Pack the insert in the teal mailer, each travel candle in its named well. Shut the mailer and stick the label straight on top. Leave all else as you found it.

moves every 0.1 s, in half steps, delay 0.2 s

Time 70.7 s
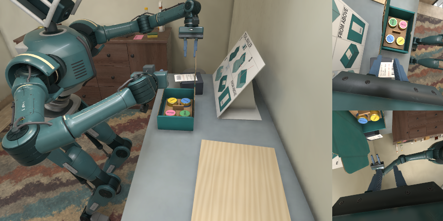C536 R491591435513524596401506512031e415592349 L526606503493590456401499514032e469583565

R615504486e586492563
R596504489500502500500
R572502492
R540500494
hold
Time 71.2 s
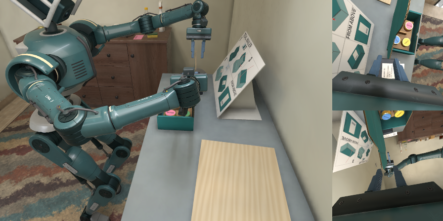C536 R519593431513524596401506512031e438591364 L532607502493590457401498513032e472581556

R502498500
hold
R501502504500500502497 L500502498500500500497
R500506522502498508500 L493518493500498498500
R500512543501496514491 L485538487499498496493
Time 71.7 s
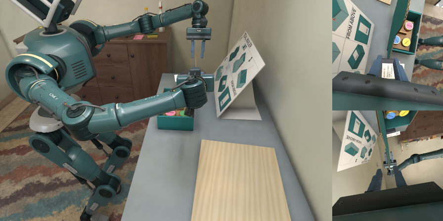C536 R523593431513524596401506512031e442591368 L532607502493590457401498513032e472581556

R502514555 L486548482e494524522
R504514552501500504478 L494542481498500500478
R502510530 L497524486
L499510494500500500500
R500500500
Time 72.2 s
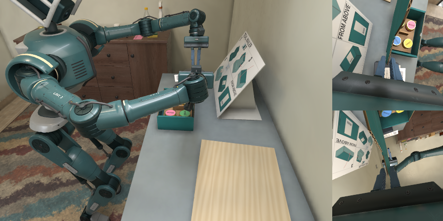C536 R523596442510524597401499511008e445592371 L530616498495590456401500512009e471585560

R498500500499500496500
R494500501497500482500
R488502502495498464500
R482504501494498446500
R480508502491500432500
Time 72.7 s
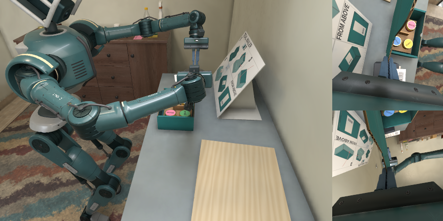C536 R523596442512524596401504511002e444593370 L530617498495590456401500512002e471586560

R478512502491500422500
R480516502490500418500e462534471
R482520501490500418500
R484522501491500420510
R488526500491500420500
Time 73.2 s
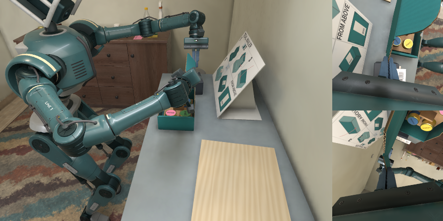C536 R517598443527518595426566509002e435600362 L530617498495590456401501512002e471586560

R490534502491500420500
R494542501489500423500
R500542500490500429500
R504534499493500442500
R506526499496500456500e496556531
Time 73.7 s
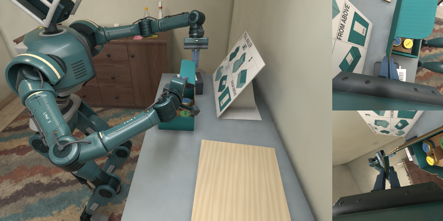C536 R514604443535503594488599501012e428615361 L530617498495590456401501512002e471586560

R506516499497500476500e499540525
R504510499499500496500e500518512
R502500500500500520500e502500502
R502492500504500540500
R500482500506500560500
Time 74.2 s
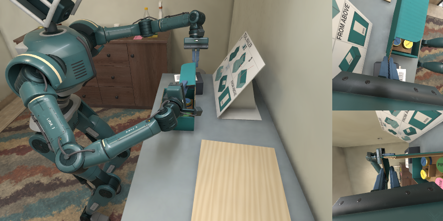C536 R514608443534496594513599499012e426626367 L530617498495590456401500512002e471586560

R500476500509500576513
R502474500510500582500
R505472495509500578514
R498474470506500562500
R489478445503500546500
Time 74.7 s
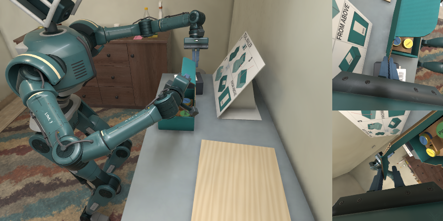C536 R514602443532511594456589505029e429616363 L530617498495590456401500512002e471586560

R492490436490508543500
R503498444475516548500
R514504455459522553500
R519508462452526556500
R520510466450528559500
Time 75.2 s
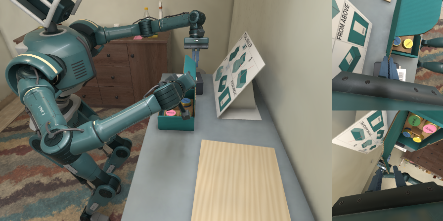C536 R514599430530534589421561504030e429602358 L530617498495590456401500512002e471586560

R518510466451528561500
R515508464450528559500
R512508467453526554500
R508524480465518539500
R507538493478510525500
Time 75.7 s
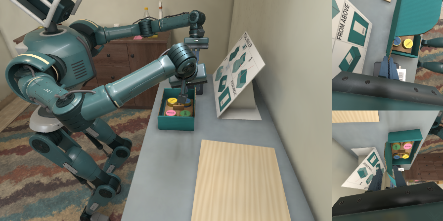C536 R519601420517581556402515509030e440582366 L530617498495590456401500512002e471586560

R504530497490506512500
hold
hold
hold
hold
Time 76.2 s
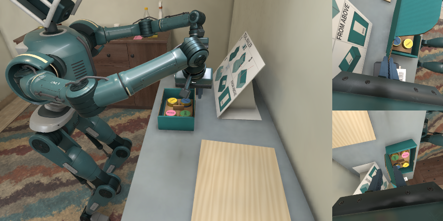C536 R520607418507590543401500516030e446577374 L530617498495590456401500512002e471586560

R506520509500490502500
R511540516500484502491
R510550520500488502500
R504544520500496502471
R501528514
hold
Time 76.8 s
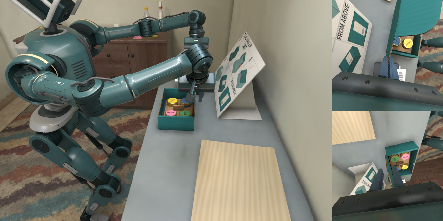C536 R521613421503590544400499508022e449580377 L530617498495590456401500512002e471586560

hold
R498500500500502500500 L500500500500496500500
R492500502500518500500 L494500499500482500500
R486500503500534500500e474494462 L488500500500464500500
R480500504500548500500 L481500498500452498500
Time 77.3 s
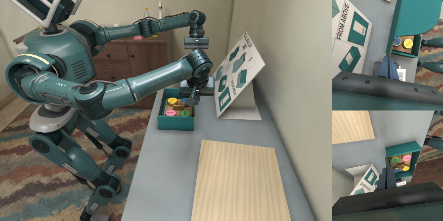C536 R522617423503590544400499508002e449581377 L530617498495590456401500512002e471586560

R479502506500556502500 L477500496500446500500
R476502511500562502500 L474500493500440500500
R476502513500566500500 L474502491498434498500
R475504517500570498500 L473502487497430496500
R475504519499572496500 L473504485497430494500
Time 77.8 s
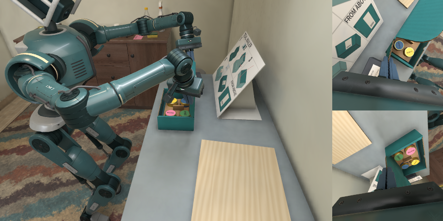C536 R517617424522590538413500550002e440580366 L525617498515590458405501468002e466587571

R476506521501574494500 L472506481494430491500e497488505
R476508523502574489500 L470508479492430489500
R476512523505572485500e511480516 L471512479489432486500
R478514523507568482500 L471514479486434482500
R478518521508562478500 L474518481486440478500
